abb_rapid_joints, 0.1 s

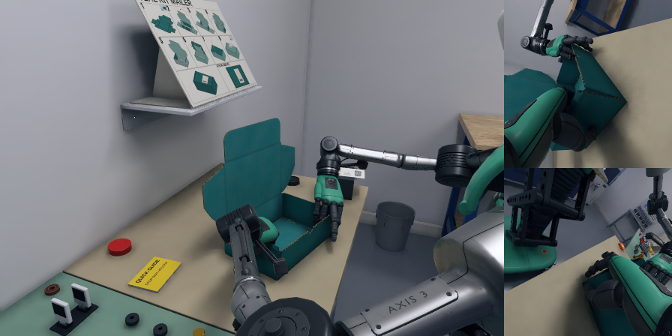R joints 54 30 -47 70 94 -99 -105, 479 -129 18, 4 17 -99, -68 72 9, 48, tips 15 53 118, 20 86 127, 4 148 107, -12 56 121, -25 61 109. L joints 55 55 -66 100 93 -39 -71, 524 125 34, 46 -11 -88, 1 99 -12, 17, tips 15 -33 123, 20 -66 125, 4 -65 125, -12 -63 122, -28 -65 109. Torso joints 291. Base. Camera 66 636 521, 63 -69 -37, -74 -68 1
T_ROB_R: MoveAbsJ [54.2,29.7,-47.2,70.0,94.4,-98.8,-105.3], vmax, fine, tool0;
T_ROB_R: g_MoveTo 48.3;
T_ROB_R: Set_thumb [14.7,53.3,117.9];
T_ROB_R: Set_index [20.3,85.6,127.5];
T_ROB_R: Set_middle [4.2,147.6,107.4];
T_ROB_R: Set_ring [-12.2,56.5,121.0];
T_ROB_R: Set_little [-24.5,60.8,109.3];
T_ROB_L: MoveAbsJ [55.1,55.0,-65.6,100.0,93.4,-39.5,-70.7], vmax, fine, tool0;
T_ROB_L: g_MoveTo 17.4;
T_ROB_L: Set_thumb [14.8,-32.9,122.8];
T_ROB_L: Set_index [20.5,-66.0,124.7];
T_ROB_L: Set_middle [4.4,-64.5,125.2];
T_ROB_L: Set_ring [-12.1,-63.2,121.8];
T_ROB_L: Set_little [-27.6,-64.6,109.1];
Set_torso [290.9];
Set_base [0.0,0.0,0.0];

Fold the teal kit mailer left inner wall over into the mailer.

T_ROB_R: MoveAbsJ [54.1,29.5,-47.4,69.6,94.1,-98.6,-105.3], vmax, fine, tool0;
T_ROB_R: g_MoveTo 33.7;
T_ROB_R: Set_thumb [12.8,58.5,115.5];
T_ROB_R: Set_index [20.3,85.7,127.5];
T_ROB_R: Set_middle [4.2,147.3,107.7];
T_ROB_R: Set_ring [-11.4,50.4,118.4];
T_ROB_R: Set_little [-24.4,60.6,109.3];
T_ROB_L: MoveAbsJ [54.9,55.3,-65.3,100.0,93.8,-39.3,-71.3], vmax, fine, tool0;
T_ROB_L: g_MoveTo 0.0;
T_ROB_L: Set_thumb [18.8,-55.4,114.8];
T_ROB_L: Set_index [20.5,-52.8,120.8];
T_ROB_L: Set_middle [4.6,-54.6,121.2];
T_ROB_L: Set_ring [-12.1,-58.7,119.9];
T_ROB_L: Set_little [-27.6,-62.6,109.1];
